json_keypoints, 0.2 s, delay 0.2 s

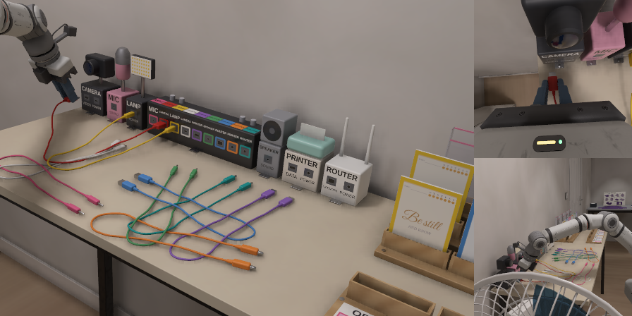R 792 186 58, 44 -15 -88, -32 -95 0, 19. Camera -368 -555 508, 89 21 -41, 27 -96 8
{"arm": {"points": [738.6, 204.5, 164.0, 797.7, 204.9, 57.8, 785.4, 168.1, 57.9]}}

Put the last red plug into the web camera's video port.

{"arm": {"points": [753.1, 199.4, 155.3, 809.4, 191.0, 49.2, 803.1, 172.0, 49.2]}}
